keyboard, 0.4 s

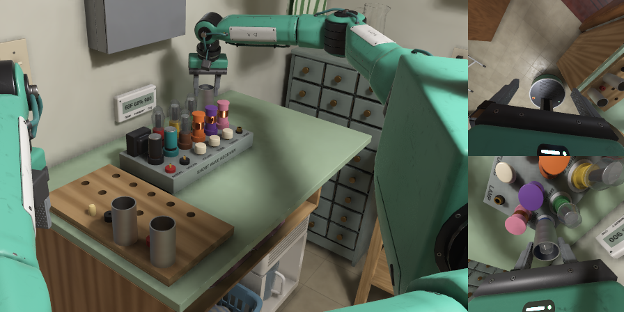R -52 524 1340, -3 98 20, -99 0 -16, 50. L -250 407 461, 0 100 0, 14 0 99, 110. Base. Camera 1572, 3 49 87, 100 -6 0

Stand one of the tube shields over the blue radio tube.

R> f7 x5
